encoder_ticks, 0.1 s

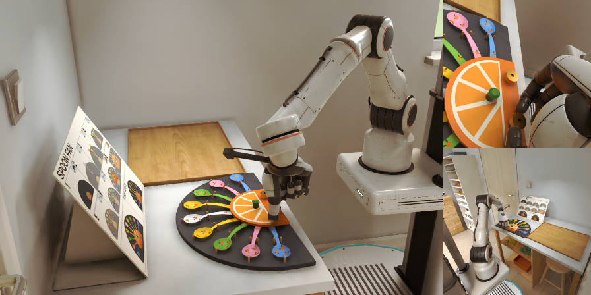R joints -43 36 80 -55 120 116, 493 299 30, 1 1 -100, -37 -93 -2, 12, tips 25 43 154, 25 89 156, 9 62 95, -13 58 84, -31 58 76. Torso joints 387. Base. Camera 732 1252 627, -10 -91 -39, -99 12 -2
1562,2460,2957,1417,3410,3373,12,25,43,154,25,89,156,9,62,95,-13,58,84,-31,58,76,387,0,0,2048

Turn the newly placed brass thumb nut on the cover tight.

1515,2384,3079,1370,3239,3273,10,25,45,154,25,89,156,9,61,103,-14,56,91,-30,56,81,387,0,0,2048
